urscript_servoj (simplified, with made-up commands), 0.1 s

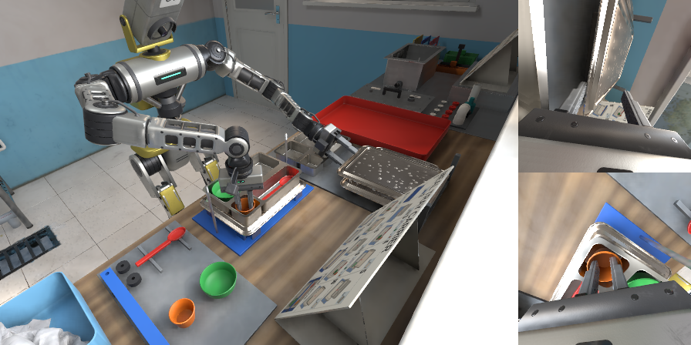R joints 95 19 -110 71 -79 75 -88, 532 -98 899, 0 0 -100, -68 -74 0, 21. L joints 31 45 -43 91 0 -37 -31, 627 302 885, 93 3 -37, 37 1 93, 64. Torso joints 406. Base. Camera 981 -453 1448, -58 54 -61, 72 69 -7
right: servoj([1.6638, 0.3236, -1.9167, 1.2354, -1.3777, 1.3027, -1.5297])
right: rq_move(207)
left: servoj([0.5432, 0.7906, -0.7433, 1.5960, -0.0040, -0.6455, -0.5352])
left: rq_move(107)
set_torso([0.406])
set_base([0.000, 0.000, 0.0000])

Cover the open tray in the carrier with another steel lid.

right: servoj([1.6564, 0.3230, -1.9188, 1.2337, -1.3823, 1.2957, -1.5298])
right: rq_move(200)
left: servoj([0.5441, 0.7856, -0.7440, 1.5874, -0.0066, -0.6417, -0.5351])
